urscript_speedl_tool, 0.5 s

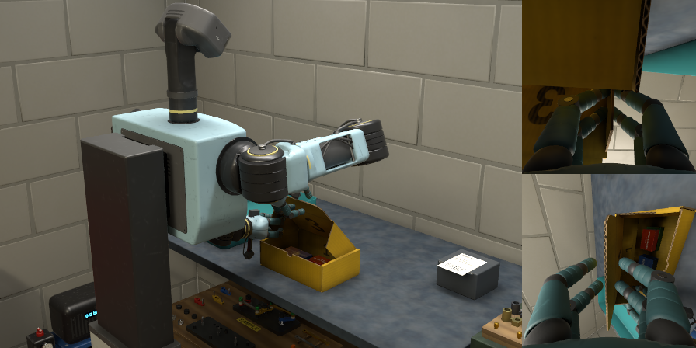R 94 589 1619, 60 56 57, -41 83 -39, 29, tips 19 -24 132, 19 21 131, -19 17 131, -19 -17 131. L 45 707 1756, 71 20 67, -70 5 72, 0, tips 19 10 130, 19 -4 129, -19 -7 130, -19 6 130. Base. Camera 1669, 0 30 95, 100 1 0

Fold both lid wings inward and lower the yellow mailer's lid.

speedl(in_tool([0.001, -0.001, 0.000, 0.00, 0.00, 0.00]), a=5) # right
rq_move(88) # right
set_thumb([0.000, -0.041, -0.001]) # right
set_index([0.000, 0.022, 0.002]) # right
set_middle([0.000, -0.017, -0.006]) # right
set_ring([0.000, 0.018, -0.008]) # right
speedl(in_tool([0.000, 0.000, 0.000, 0.00, 0.00, 0.00]), a=5) # left
rq_move(255) # left
set_thumb([0.000, 0.000, 0.000]) # left
set_index([0.001, 0.002, -0.002]) # left
set_middle([0.000, 0.000, 0.000]) # left
set_ring([0.000, 0.000, 0.000]) # left
set_base([0.000, 0.000, 0.000])
